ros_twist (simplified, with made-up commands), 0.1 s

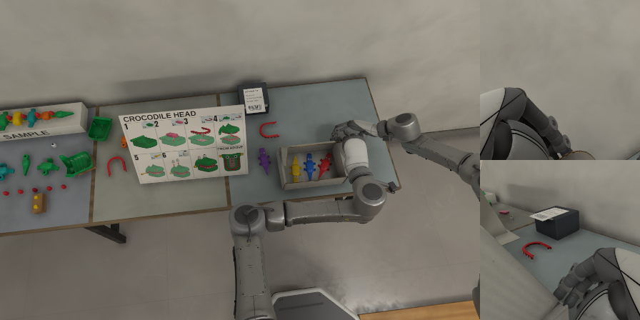R 743 -176 72, -30 54 -79, 87 49 0, 60, tips 12 12 134, 25 89 136, 7 89 135, -11 90 131. L 670 -122 263, 63 0 -78, -78 1 -63, 0, tips 17 -43 134, 25 -57 135, 7 -57 135, -11 -58 132. Base. Camera 253 254 1209, 39 -3 -92, -13 -99 -2

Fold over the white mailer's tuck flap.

right_twist: {linear: {x: 0.000, y: 0.000, z: 0.000}, angular: {x: 0.00, y: 0.00, z: 0.00}}
right_gripper: {position: 0.061}
right_thumb: {thumb_x: 0.000, thumb_y: 0.000, thumb_z: 0.000}
right_index: {index_x: 0.000, index_y: 0.000, index_z: 0.000}
right_middle: {middle_x: 0.000, middle_y: 0.000, middle_z: 0.000}
right_ring: {ring_x: 0.000, ring_y: 0.000, ring_z: 0.000}
left_twist: {linear: {x: -0.021, y: 0.003, z: -0.016}, angular: {x: 0.01, y: -0.52, z: -0.01}}
left_gripper: {position: 0.000}
left_thumb: {thumb_x: 0.000, thumb_y: 0.000, thumb_z: 0.000}
left_index: {index_x: 0.000, index_y: 0.000, index_z: 0.000}
left_middle: {middle_x: 0.000, middle_y: 0.000, middle_z: 0.000}
left_ring: {ring_x: 0.000, ring_y: 0.000, ring_z: 0.000}
cmd_vel: {linear: {x: 0.000, y: 0.000}, angular: {z: 0.00}}
